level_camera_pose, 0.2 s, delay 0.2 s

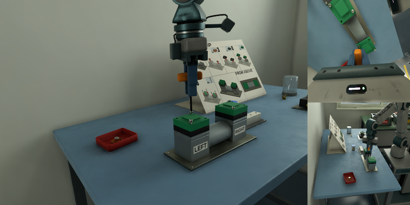R 83 115 514, 0 100 0, 11 0 -99, 15. Base. Camera 275, -2 26 96, 100 6 0
R521529378500600500511500401015 B500500500

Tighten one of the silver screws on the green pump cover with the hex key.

R521527378501600500540500408000
